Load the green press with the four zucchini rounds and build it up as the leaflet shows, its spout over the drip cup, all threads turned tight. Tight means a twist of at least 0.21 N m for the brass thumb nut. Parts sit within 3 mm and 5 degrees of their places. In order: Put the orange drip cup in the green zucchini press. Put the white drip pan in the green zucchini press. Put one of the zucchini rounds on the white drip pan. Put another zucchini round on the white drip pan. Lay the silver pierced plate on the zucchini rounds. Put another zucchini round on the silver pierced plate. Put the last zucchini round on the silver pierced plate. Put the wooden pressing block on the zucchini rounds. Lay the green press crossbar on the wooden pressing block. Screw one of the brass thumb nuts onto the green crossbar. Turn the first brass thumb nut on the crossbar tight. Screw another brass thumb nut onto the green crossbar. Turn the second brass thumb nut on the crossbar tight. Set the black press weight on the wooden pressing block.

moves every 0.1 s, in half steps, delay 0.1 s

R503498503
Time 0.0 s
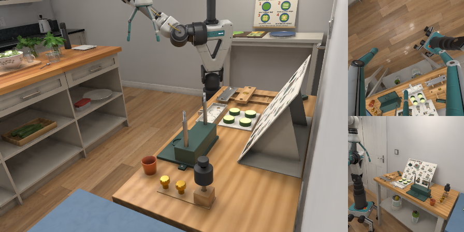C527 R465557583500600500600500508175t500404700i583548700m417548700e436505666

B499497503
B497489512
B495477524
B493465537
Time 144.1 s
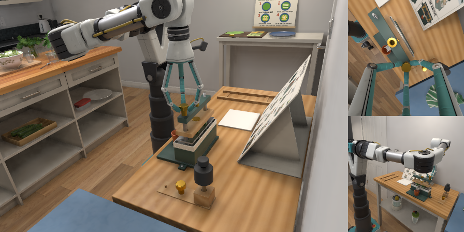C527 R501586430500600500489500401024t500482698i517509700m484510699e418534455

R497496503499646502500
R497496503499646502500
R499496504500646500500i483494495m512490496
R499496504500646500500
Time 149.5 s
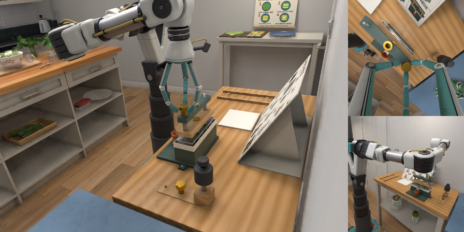C527 R501586430500600499488499401034t500477700i520512699m480512700e418534455

R499496504500352500500
R499496504502360501500
R500498503502400501500
R500498503500444500500
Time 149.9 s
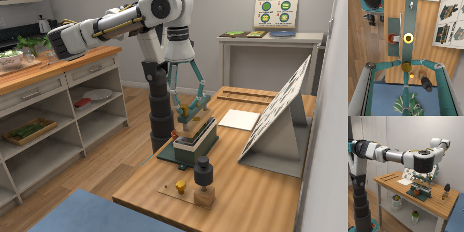C527 R501586430500600500565499424034t500477700i520512699m480512700e418534455

hold
hold
hold
hold
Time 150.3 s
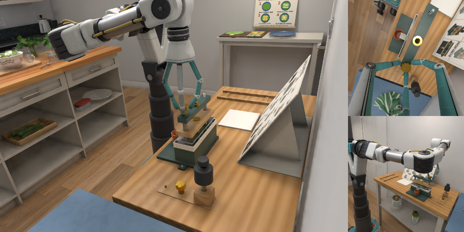C527 R501586430501600500582499442034t500477700i520512699m480512700e418534455

R500496503500502500500t500505500i496498500m505497500
R499496504
R499496504500504500500t500505500i496498500
R499496504500504500500t500505500i499500500m500499500
R499498504500510500500t500504499i495497499m506496498
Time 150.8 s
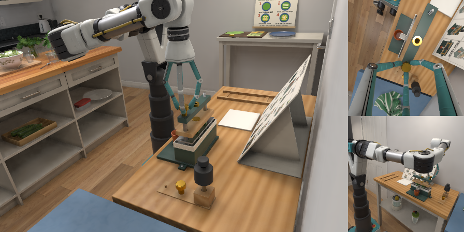C527 R501586430501600500581499441027t500481700i518510700m483510700e418534455

R500498503500520500500t500507497i490494496m512493496
R500498503500558500500t500507497i489493496
R500496503500596500500i490494496
R499496504500628500500i490496497m510493496
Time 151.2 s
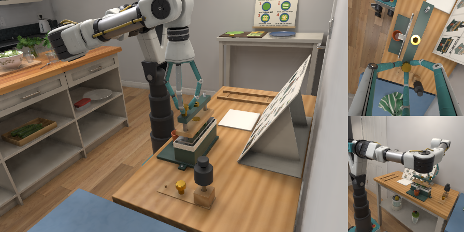C527 R501586430501600500577500436025t500482699i517509699m484510700e418534455

R499496504500640500500i489497497
R499496504500644500500
R499496504500646500500
R499496504500646500500
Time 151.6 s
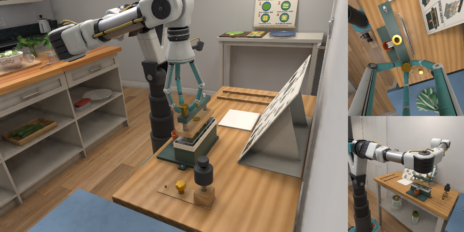C527 R501586430500600500509500400025t500482699i517509699m485510699e418534455

R499496504500646500500
R497496503500644500500e497494500
R497496503499646502500i487496496m509492496
R497496503499646502500t500509497i486496496m510492496
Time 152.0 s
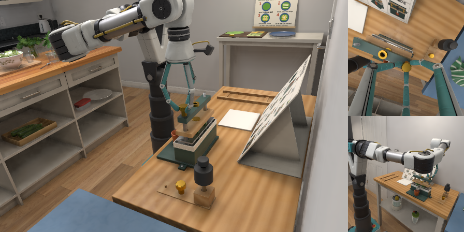C527 R501586430500600500433500426025t500482699i518509699m485510699e418535455

R497498503499646502500t500511497i485496495m512491496
R497496503498644499500i484495495
R497496503498644499500m513492495
R497496503500646500500
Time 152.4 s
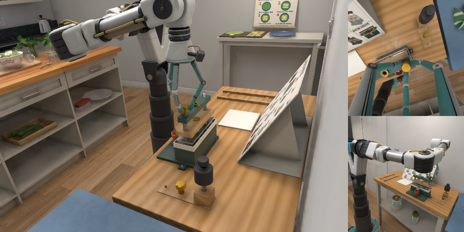C527 R501586430500600500400500498024t500482699i517509699m484509699e419534455

R497496503500646500500
R499496504500646500500
R498496506500646500500
R498496506500646500500
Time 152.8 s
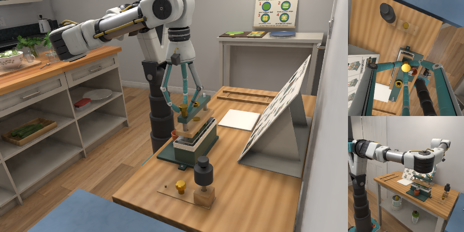C527 R501586429500600500431500572024t500482699i516509699m484509699e418535455

R498496506500646500500
R499496504500644500500
R499496504500644500500
R499496504500644500500e498496499
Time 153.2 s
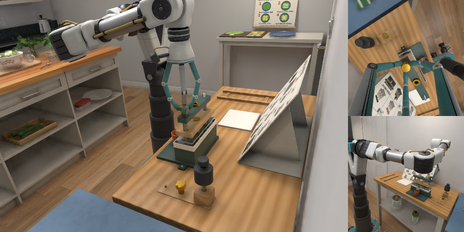C527 R501586429500600500505500600024t500482699i516509699m483509699e418535455

R499496504500646500500
R499496504500646500500t500509497i489496496m513493496
R499498504500646500500t500508497i490496497m511494496
R499498504500646500500t500507498i491497497
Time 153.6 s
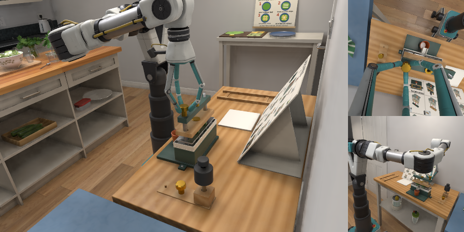C527 R501586429500600500577500564024t500482699i516510699m483509700e418534455

R499496504500638500500t500508498i489496497m512493496
R499496504500600500500t500507498i490496497m510493496
Rt500508498i488495497m512492496
R499496504500520500500t500507498i490496497m510493497
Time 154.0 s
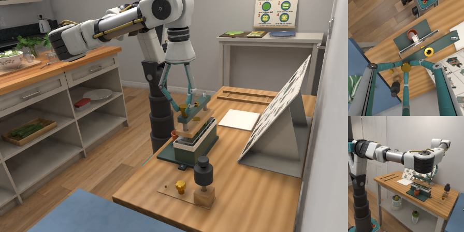C527 R501586429500600500600500493024t500482699i517510699m484510699e418534455

hold
hold
hold
Rt500503499i495498498m505497498
R499496504500490500500t500499500i500499500m501500500
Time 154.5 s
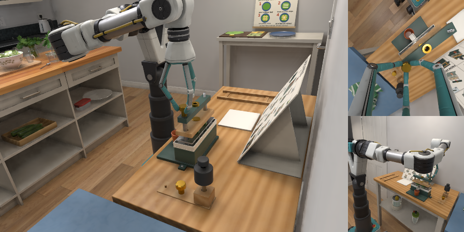C527 R501586429500600500599500485025t500482699i517510699m483510700e418534455

R499496504500452500500i501500500m499500500
R499498504500408500500t500498500i501501500m499501500
R500498503500374500500t500498500i502501500m499501500
R500498503500360500500t500497500i502501500m499502500
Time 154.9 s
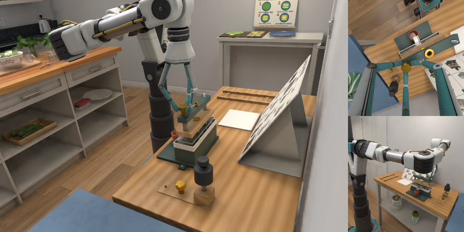C527 R501586430500600500599500515029t500480699i518511699m481511700e418535455

R500496503500356500500m499501500
R500496503500354500500
R499496504500354500500t500499500
R499498504500354500500
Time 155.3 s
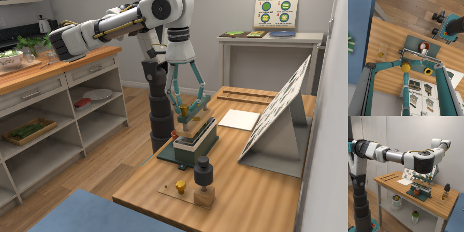C527 R501586430500600500557500582033t500478699i520512700m480512700e418535455

R499498504500354500500t500499500e496494499
R500498503500354500500i501500500m500500499
R500496503500354500500
R500496503500354500500
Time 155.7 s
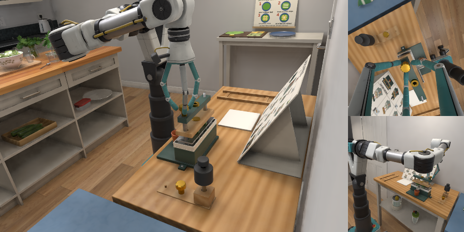C527 R501586430499600500479500598034t500477699i520512700m480512700e419534455

R499496504500354500500
R499496504500354500500
R499498504500354500500
R500498503500354500500
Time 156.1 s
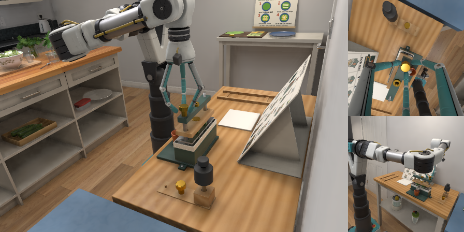C527 R501586430499600500420499559034t500477699i521512700m480512699e419534455

R500498503500354500500
R500496503500354500500
R499496504500354500500
R499496504501354498500
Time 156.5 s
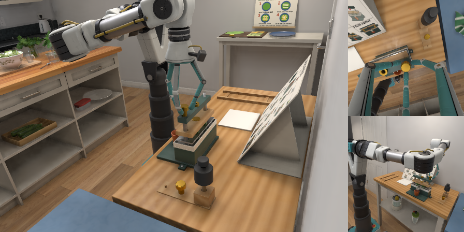C527 R501586429499600499404499471034t500477699i521512700m480512699e419535455

R499498504501354498500
R500498503500354500500
R500498503500354500500
R500496503500362500500
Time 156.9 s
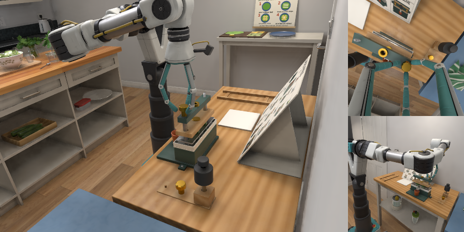C527 R501586430500600499456500410034t500477699i521512700m480512699e418535455

R499496504500400500500
R499496504500444500500
hold
hold
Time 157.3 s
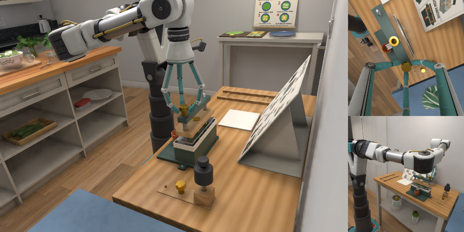C527 R501586430500600500508500400034t500477699i521512700m480512699e418535455

hold
hold
Rt500504500i495497500m504498500
R500498503500502500500
Rt500504500m503498500
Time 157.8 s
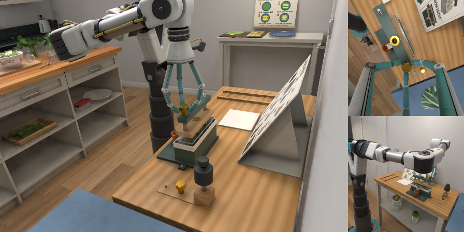C527 R501586430500600500509500400030t500479699i519511700m482511699e418535455

R497498503500504500500t500504500i500500499m499500500
R497498503500504500500t500501500i497499499m501499500
R497498503500512500500t500509497i485492495m513492496
R500498503500546500500t500517493i473485489m524486490
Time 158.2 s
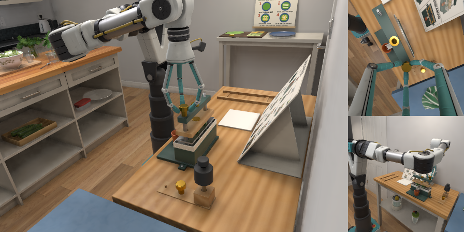C527 R501586430500600500507500400028t500481699i519510700m482510699e418535455

R500496503500586500500t500524491i466481485m530483486
R500496503498618499500t500519493i471485488m525486489
R500496503498634499500t500515495i476488491m520490492
R499496502500638500500
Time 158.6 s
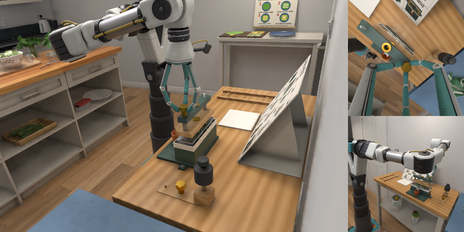C527 R501586430500600500462500408024t500483698i517509699m484508699e418535455

R497496503500638500500t500516494i474487490m522489491
R497496503500638500500t500519493i471486488m525488489
R497496503499638502500t500521492i468484486m528486488
R497496503500638500500t500523492i467484485m530486487
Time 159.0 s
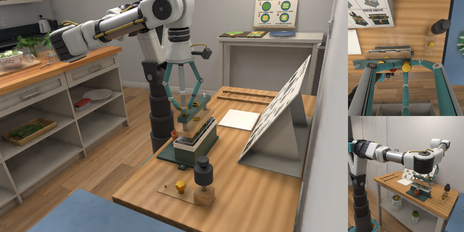C527 R501586430500600500408500461024t500482698i517509699m484508698e418535455

R497496503500638500500
R497496503500638500500
R496496502500638500500
R496496505500638500500
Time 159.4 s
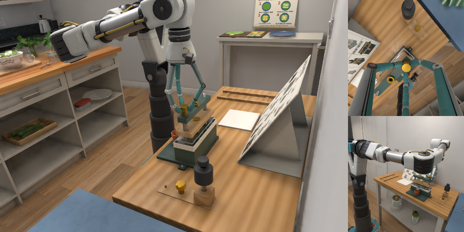C527 R501587430500600500407500537023t500483698i517508699m484508698e419535455

R496496505500636500500
R496496505500620500500
R496496505500600500500
R496496505500584500500
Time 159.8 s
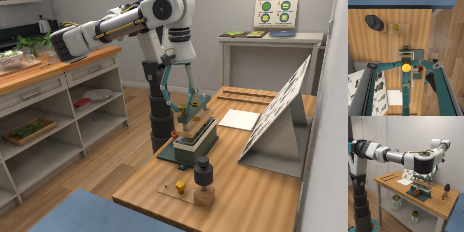C527 R501587429500600500456500590023t500483698i517508699m484508699e419536455

R496496505500574500500
R495496506502566501500t500522492i466487486
R495496506502558501500
R496496507502552501500i464490486m528481487
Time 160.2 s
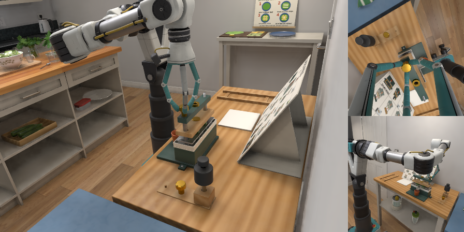C527 R501587429500600500496500600023t500483698i518506699m486511699e419536455

R496496507500548500500
R496496507500534500500i463491486m526479487
hold
hold
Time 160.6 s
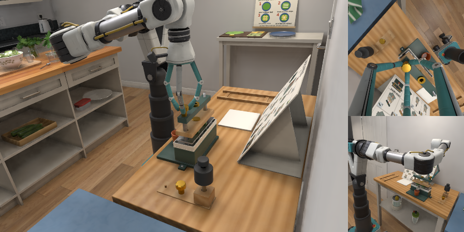C527 R501587429500600500520500598023t500483698i518506699m487512698e419536455

Ri463493486m525477487
hold
hold
R498496506500508500500i463494486m525476487
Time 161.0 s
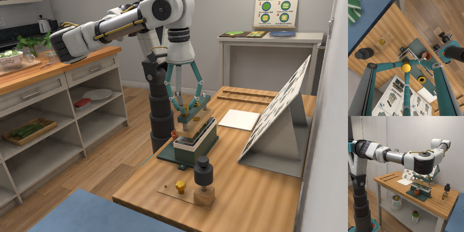C527 R501587429500600500522500598023t500483698i518506699m486512699e419536455

R498496506500516500500
R498496506500522500500t501521492i462495485m525475486
R498496506500524500500
R498496506500526500500t501521492i462496485m524474486
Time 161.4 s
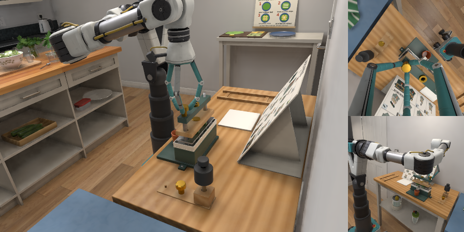C527 R501587429500600500530500596023t500483698i517507699m486512699e419536455

R499496507500526500500
R499496507500526500500
R499496507502526501500t501521493i461497486m524472486
R499496507502526501500
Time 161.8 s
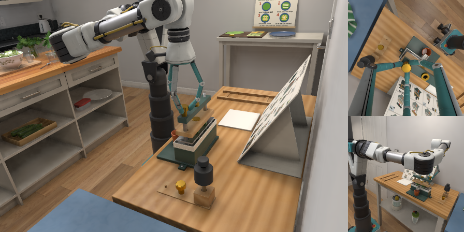C527 R501587429500600500543500590023t500483698i517507699m486512699e418536455

R499496507500526500500e498490499
R499496507500526500500t501521493i461499486m523471486
R499496507500526500500
R498496506500526500500t501521492i460500485m522470485
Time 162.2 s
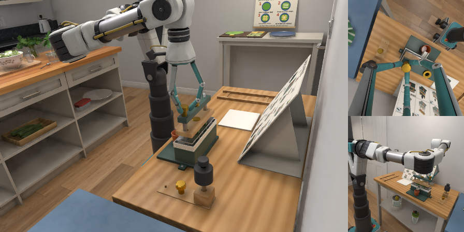C527 R501587429500600500555500584023t500483698i517507699m486512699e419535455

R498496506500524500500
R498496506500518500500t501521492m521469485
hold
Rt501521492m521467485
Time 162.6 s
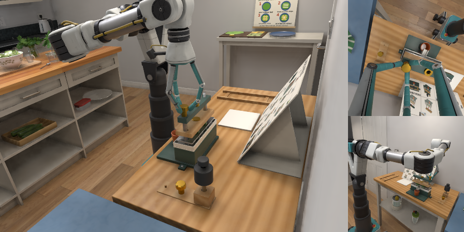C527 R501587429500600500564500577023t500483698i516507699m486512699e418535455

Rt501521492
Rt501522492m520466485
Rt501522492
Rt501511496i482496494m513487494
Rt500500499i500499500m501500500
Rt500499500i501500500m499500500
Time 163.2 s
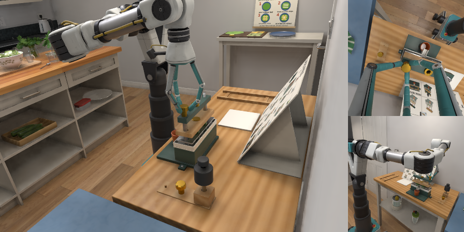C527 R501587429500600500564500577023t500483698i516507699m486512699e418535455

Rt500499500i501502500m498500500
R499490504t500499500i501502500m498499500
R500482503t500498500i502502500m498500500
R497464503500498500500t500493501i506504500m493501500
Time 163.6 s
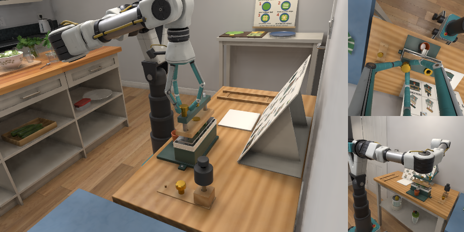C527 R501586430500600500565500576028t500480698i518508699m483514699e418535455

R495446503500494500500t500493501i505505500m493501500
R477444499500476500500m495500500
R453458493500448500500
R430486487500422500500
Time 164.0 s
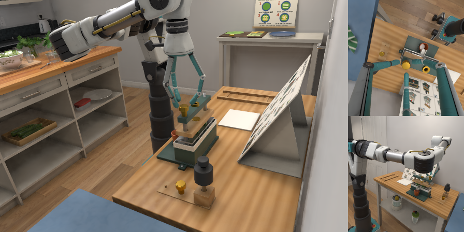C527 R500580429500600500562500578042t500473699i524513699m476515699e419534455

R419512480500406500500
R426534473500402500500
R439548463500400500500
R457556452500400500500
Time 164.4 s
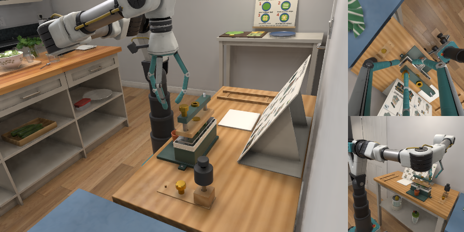C527 R488580426500600500520500598042t500473699i524513699m476514699e409529459

R475560444500400500500
R493560438498400499500
R508560436498400499500
R518558433498398499500
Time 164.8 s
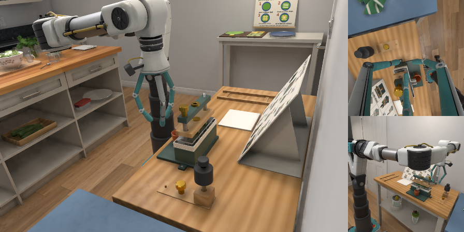C527 R483590417500600501464499593042t500473699i524513699m476514699e406528460

R527556436498398499500
R531556437497400500500
R537556439497400500500
R537558442497400500500
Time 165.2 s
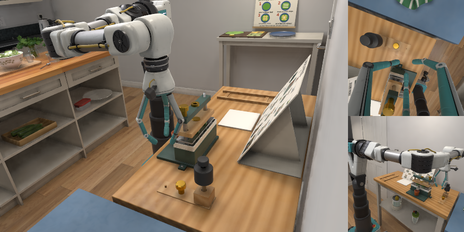C527 R486600406500600501419499559042t500473699i524513699m476514699e414534457

R536562446498400499500
R529564454498404499500
R522564466498412499500
R514554478497430500500
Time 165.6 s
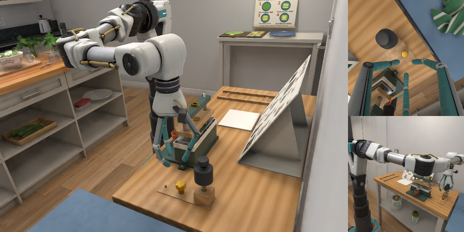C527 R492610396500600501400500507042t500473699i524513699m476514699e424541454

R508536491497454500500
R503518500498474499500
hold
R497500503
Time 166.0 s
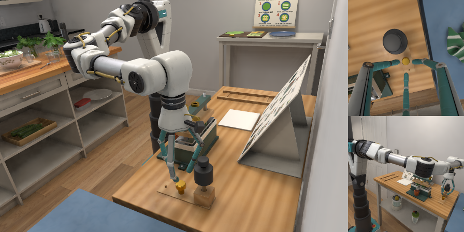C527 R494618393500600500403500475042t500473699i524513699m476514699e428544453

hold
hold
hold
R502510504
R502526504
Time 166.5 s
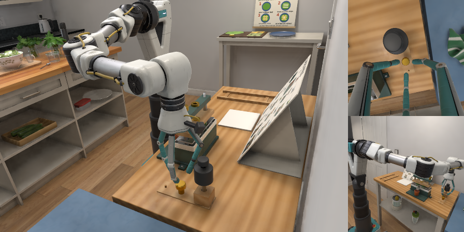C527 R494618393500600500404500473042t500473699i524513699m476514699e427544453

R502544504
R500552503
R499546502e507510501
R499534504
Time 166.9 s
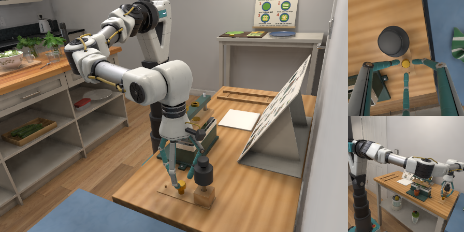C527 R495625393500600500404500474042t500473699i524513699m476514699e428546453

R500518503
R499506504
hold
hold
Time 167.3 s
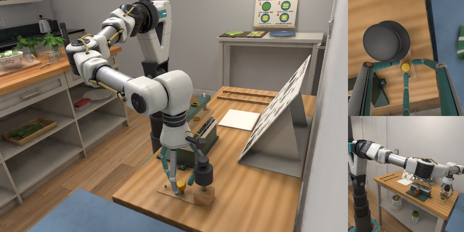C527 R495629393500600500404500474042t500473699i524513699m476514699e428546453

hold
Rt500501500i498499500m502498500
Rt500504500i496498500m504497500
hold
Rt500503500i496498500m504498500
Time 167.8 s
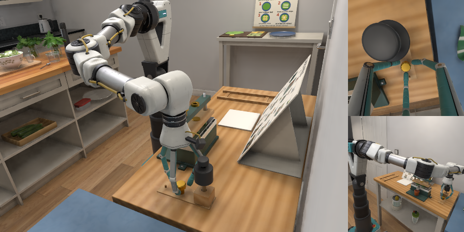C527 R494629393500600500404500474036t500475699i521512699m479512699e428546453

Rt500503500i496498500m504498500
Rt500503500m504498500
Rt500503500i497498500m504498500
Rt500503500i496498500m504498500
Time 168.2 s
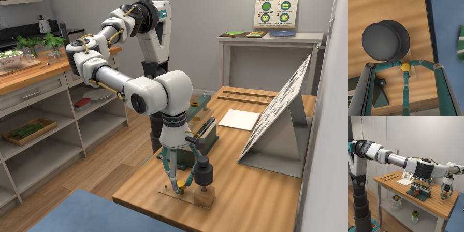C527 R494629393500600500404500474028t500478699i517510699m483510699e428546453

Rt500499500i500500501m500499500
Rt500503499i495497498m505497498
Rt500508498i489494496m510494496
Rt500509497i488493495m512493495
Ri489494496m511493496
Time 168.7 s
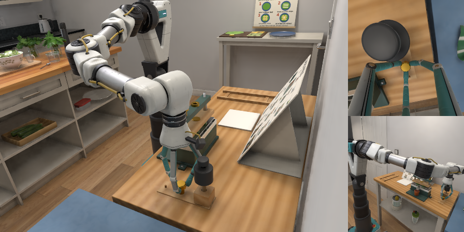C527 R494629393500600500404500474025t500479699i516509699m485509699e428546453

R500488503
R500476503t500508498
R500448503
R500422506500498500500
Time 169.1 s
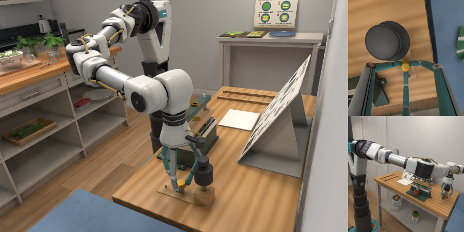C527 R495628393500600500404500474024t500480698i516509699m485509699e428546453

R502390510500484500500
R503370515500466500500
R506356524499440502500
R509354532499420502500
